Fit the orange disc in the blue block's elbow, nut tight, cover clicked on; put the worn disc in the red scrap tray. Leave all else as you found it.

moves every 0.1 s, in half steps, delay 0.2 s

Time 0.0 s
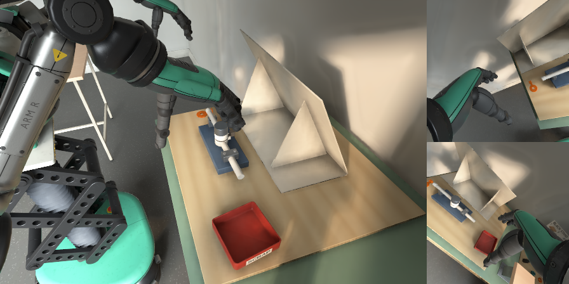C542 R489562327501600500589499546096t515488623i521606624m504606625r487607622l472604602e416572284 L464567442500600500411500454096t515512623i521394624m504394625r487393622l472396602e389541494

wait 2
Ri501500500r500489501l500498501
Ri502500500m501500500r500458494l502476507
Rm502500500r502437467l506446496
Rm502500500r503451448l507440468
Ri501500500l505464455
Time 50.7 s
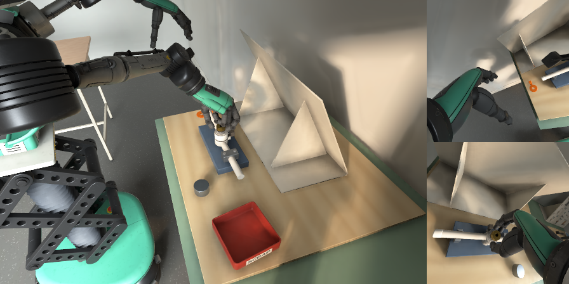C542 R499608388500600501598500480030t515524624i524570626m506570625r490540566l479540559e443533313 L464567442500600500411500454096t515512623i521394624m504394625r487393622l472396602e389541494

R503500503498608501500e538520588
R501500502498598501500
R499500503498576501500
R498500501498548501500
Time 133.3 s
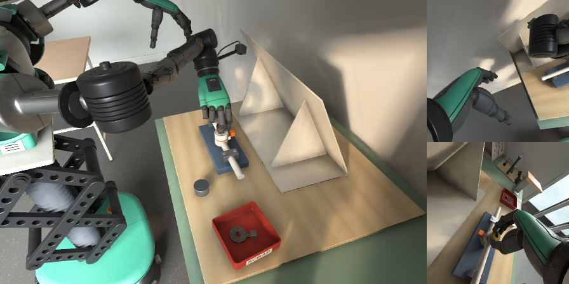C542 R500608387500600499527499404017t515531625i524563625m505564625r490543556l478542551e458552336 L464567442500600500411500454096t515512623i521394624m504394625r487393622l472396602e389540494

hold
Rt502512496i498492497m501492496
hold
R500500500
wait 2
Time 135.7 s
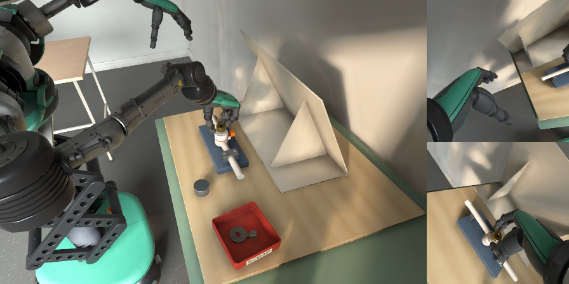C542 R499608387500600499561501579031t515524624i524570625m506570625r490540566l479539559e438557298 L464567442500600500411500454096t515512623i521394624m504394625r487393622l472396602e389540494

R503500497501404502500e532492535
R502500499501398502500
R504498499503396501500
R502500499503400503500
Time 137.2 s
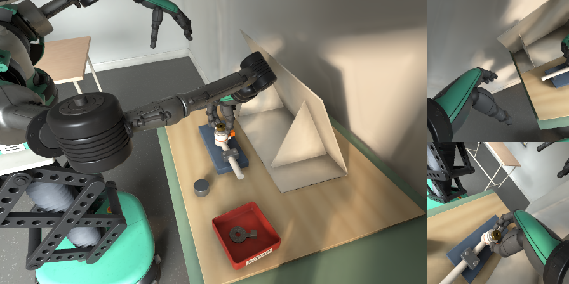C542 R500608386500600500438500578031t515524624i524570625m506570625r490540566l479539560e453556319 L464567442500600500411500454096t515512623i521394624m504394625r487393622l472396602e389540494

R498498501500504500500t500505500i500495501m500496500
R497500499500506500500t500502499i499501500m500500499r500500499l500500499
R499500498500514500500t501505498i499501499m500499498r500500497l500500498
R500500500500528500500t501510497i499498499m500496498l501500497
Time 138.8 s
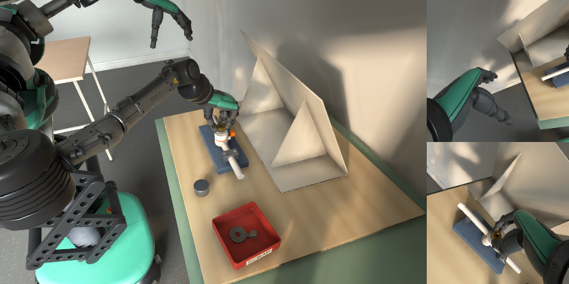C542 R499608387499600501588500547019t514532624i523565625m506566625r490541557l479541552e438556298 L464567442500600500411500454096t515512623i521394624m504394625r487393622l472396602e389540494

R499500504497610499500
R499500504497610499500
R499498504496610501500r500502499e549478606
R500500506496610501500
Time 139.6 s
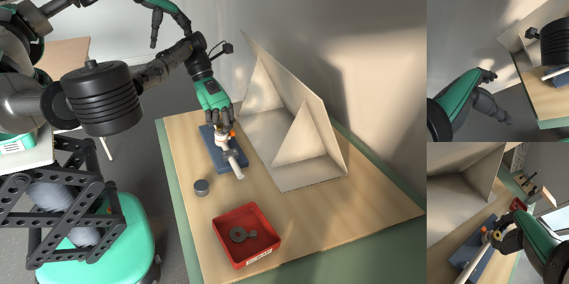C542 R499608388500600501547501412018t515533624i524565625m506567625r490543555l478542551e456548330 L464567442500600500411500454096t515512623i521394624m504394625r487393622l472396602e389540494

R498498505
hold
hold
R499500503500500500500
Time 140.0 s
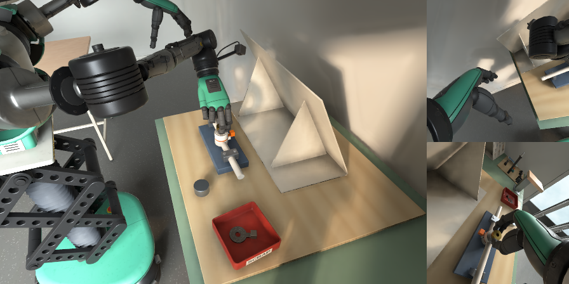C542 R500608388500600500528500404018t515533623i524566625m506567626r490543555l478542551e457546338 L464567442500600500411500454096t515512623i521394624m504394625r487393622l472396602e389540494

Rt503509497i499493498m500489496
R499498503
hold
Rt502507498i499495499m500492497
R499498504499498503500t501503499i500498499m500497499
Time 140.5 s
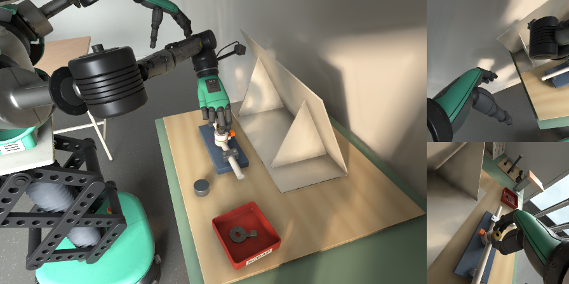C542 R500608388501600500528500404018t515533623i524566625m506567625r490543555l478542551e457546337 L464567442500600500411500454096t515512623i521394624m504394625r487393622l472396602e389540494

R498498507499494504500t499500500i500501500m500501500e499486509
R498498507499480503500t500499500i500501500m500501500
R497498503501462502500t500498500i500501500m500501500e493482481 Le501500502
R496500499501434502500t500497500i500502500m500501500
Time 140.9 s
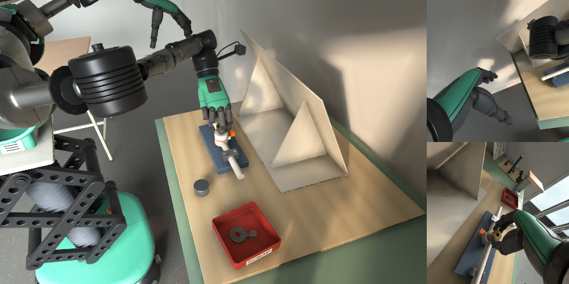C542 R500608388500600500531500405021t515532623i524568625m506570626r490543555l478542551e457544337 L464567442500600500411500454096t515512623i521394624m504394625r487393622l472396602e389540494

R495500498501408502500t500497500i500502500
R497498497501396502500m500501499
R497498497500394500500i499500500
R496500495500394500500t500497501i500499500m500500499r500499501l500499501
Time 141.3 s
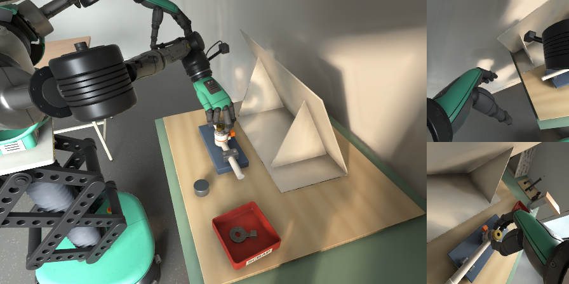C542 R499608389499600500569501427026t515530623i524569625m505572626r490543555l478542551e454543328 L464567442500600500411500454096t515512623i521394624m504394625r487393622l472396602e389540494

R496500495503394501500t500496501m500498500r500499502
R499500496503394501500i500501500m501498500r500498506l501498505e447530419
R501500496503394501500t500497500i500501500r500499504l501499504
R501500496503400501500
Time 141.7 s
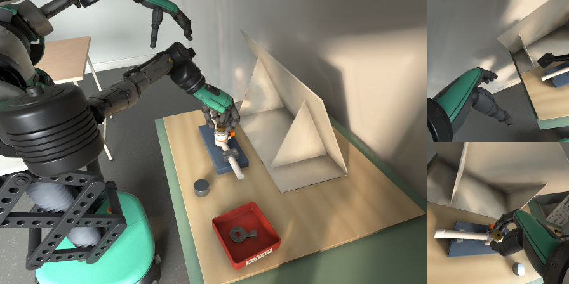C542 R498608388498600500600502497028t515527624i524569625m505571625r490543557l478541551e446548309 L464567442500600500411500454096t515512623i521394624m504394625r487393622l472396602e389540494

R502500495503408501500r500500502l500500502
R502500495503410501500
R503498497503412501500r500500502l500500502
R503498497503412501500r500500502l500500502
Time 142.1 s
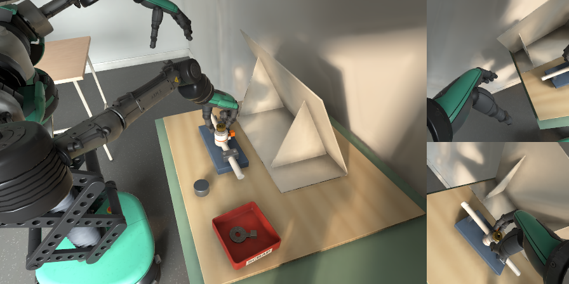C542 R498608387499600499576502565031t515524624i524570625m506570625r490541561l479540556e438553299 L464567442500600500411500454096t515512623i521394624m504394625r487393622l472396602e389540494

R503500497503408503500
R504500499503404503500r500500502l500500501
R504500499503398503500l501500501
R504500499501396502500r500499501
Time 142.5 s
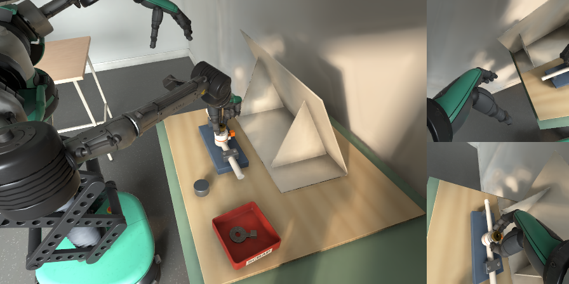C542 R499608386500600499519501598031t515524624i524570625m506570625r490541564l478540558e441554301 L464567442500600500411500454096t515512623i521394624m504394625r487393622l472396602e389540494

R503498501501414502500r500499501
R501498502501438502500l500499501
R500498500501464502500
hold
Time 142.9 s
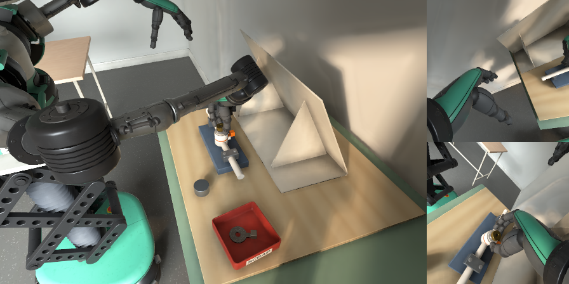C542 R500608386500600500451500587031t515524624i524570625m506570625r490541565l479540559e451555315 L464567442500600500411500454096t515512623i521394624m504394625r487393622l472396602e389540494

hold
hold
Rt500502500i500498500m500498500
R500500500497502499500t500507500i500492500m500493500
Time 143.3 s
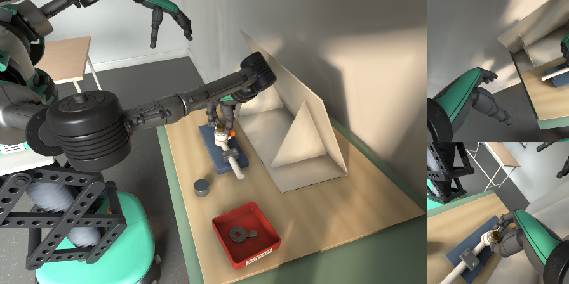C542 R500608386499600500438499578031t515524624i524570625m506570625r490540566l479539560e453555320 L464567442500600500411500454096t515512623i521394624m504394625r487393622l472396602e389540494

R499500498497504499500t500501500i500499500m500499500
R499500498500506500500t501506499i499498499m500498499r500500499l500501499
R499500498500516500500t501509497i499496498m500496498r500500497l501500497
R499500498500528500500t501513497i499494499m500494498l501500497
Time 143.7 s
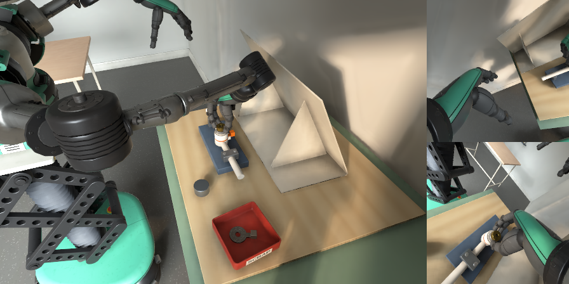C542 R500608386500600499439500579024t515527624i524567625m506567625r490540566l479539560e453555319 L464567442500600500411500454096t515512623i521394624m504394625r487393622l472396602e389540494

R497500499499556498500t501507498i500496499r500500497l501500497e470498447
R496500499499586498500t501507498i499495499r500500497l501500497
R494500500499600498500t502509498m499494498
R496500501499604498500t502510497i499495499m499493498r500500497l500500498
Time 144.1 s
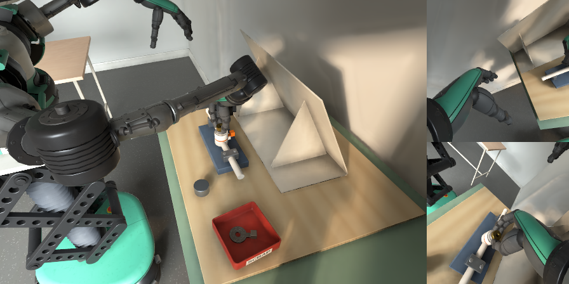C542 R499608386500600499467501594019t515531623i524565625m507566625r490540562l479539556e450555313 L464567442500600500411500454096t515512623i521394624m504394625r487393622l472396602e389540494

R496500501501598497500l500500498e461496450
R496500501501592497500i499494499r499501497
R496500501499590498500t502510497l500501498
R497500503499590498500
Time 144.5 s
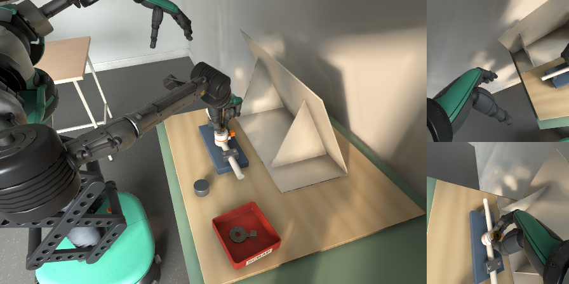C542 R499608386500600499546501589019t515532623i523565625m506566625r490540558l479539553e438555299 L464567442500600500411500454096t515512623i521394624m504394625r487393622l472396602e389540494

R497500503499592498500
R497500503499596498500r500501499l500501499
R497500503497602499500
R498500505497606499500e552470566
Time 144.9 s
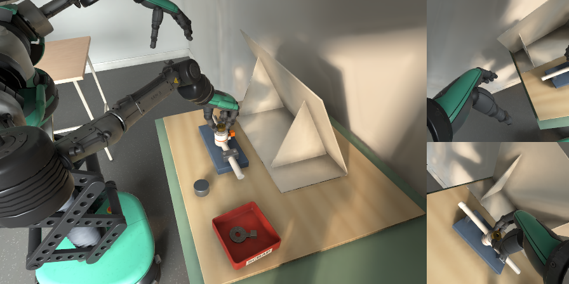C542 R499608387499600500587501549018t515532623i523565625m506566625r490541557l479540552e438555299 L464567442500600500411500454096t515512623i521394624m504394625r487393622l472396602e389540494

R499500504497610499500r500502499l500501500
R499500504497610499500e554470595
R499500504497610499500
R499500504496610499500e541486602
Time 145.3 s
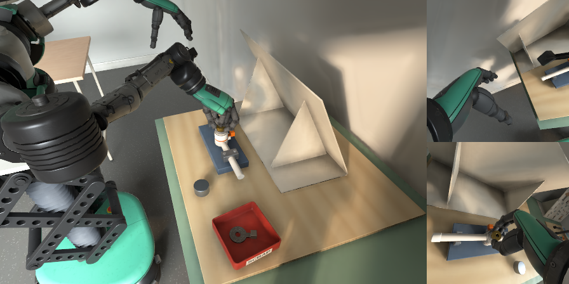C542 R499608387499600501593501463018t515532623i523565625m506566625r490543556l478542551e450549315 L464567442500600500411500454096t515512623i521394624m504394625r487393622l472396602e389540494

R500500506496608499500
R500500506496590499500e519486582
R499498504498564501500e509478560
R499498504500536500500
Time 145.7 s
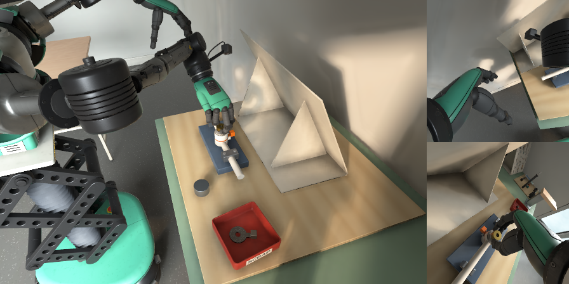C542 R499609388500600500549500413018t514532623i523565625m506566625r490543556l478542551e456547330 L464567442500600500411500454096t515512623i521394624m504394625r487393622l472396602e389541494

hold
hold
hold
R498498501500500500500
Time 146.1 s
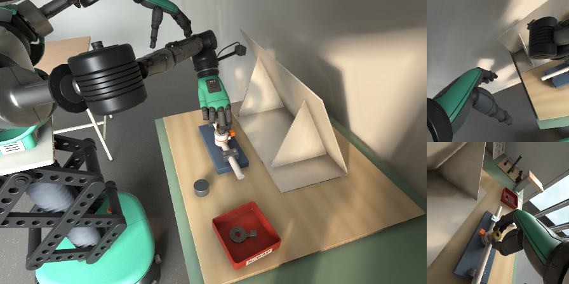C542 R500609388500600500528500404018t515533623i523565625m506567625r490543556l478542551e457545338 L464567442500600500411500454096t515512623i521394624m504394625r487393622l472396602e389540494

hold
R501500502
Rt502508498i499492497m500492497
hold
hold
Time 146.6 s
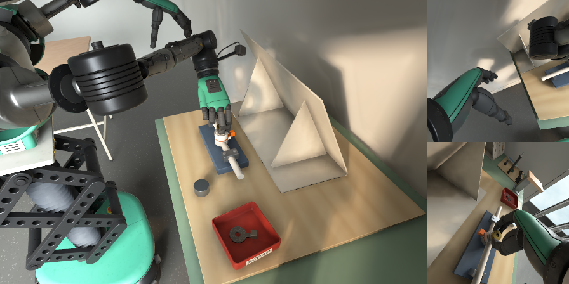C542 R500609388500600500528500404018t515532623i523565625m506566625r490543556l478542551e457545338 L464567442500600500411500454096t515512623i521394624m504394625r487393622l472396602e389540494

R500500500
hold
Rt502510498i499494499
hold
R499498503t501506499i499496499m500496499
R498500505500498500500t500501500i500499500m500499500
R498500505501490502500t500499500i500500499m500501500
R497500503501474502500t500498499i500501499m500501499
